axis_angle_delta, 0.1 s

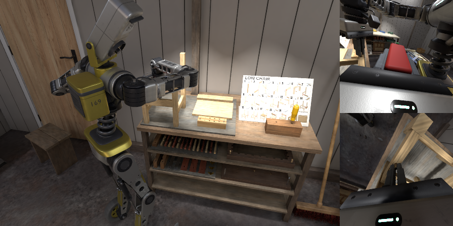R 370 70 984, 0 0 -100, 16 99 0, 6. L 208 150 1058, 16 -99 3, -99 -16 0, 42. Base. Camera -329 -933 1620, 52 67 -53, 77 -63 -4

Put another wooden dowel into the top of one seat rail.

right position: -0.1 0.0 -1.2; rotation: 0.58 0.52 0.63 0.1; gripper: 0.0
left position: 0.0 0.0 0.0; rotation: -1.00 -0.01 0.02 0.1; gripper: 3.2
base: 0.0 0.0 0.0
